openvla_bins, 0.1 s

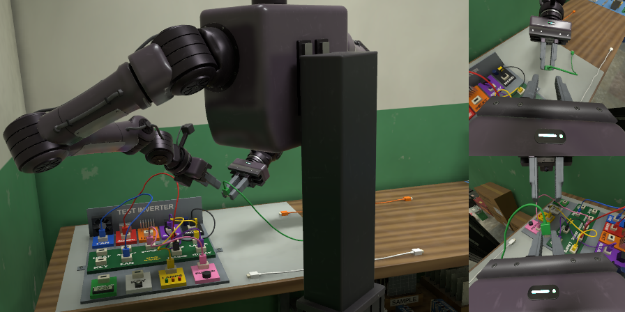R -13 105 1436, -57 62 -54, -77 -17 62, 17. L -64 72 1374, 56 44 70, 74 11 -66, 34. Base. Camera 1442, -5 -97 -23

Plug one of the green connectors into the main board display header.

127 128 127 126 130 128 0 132 130 132 128 128 128 78 128 128 128
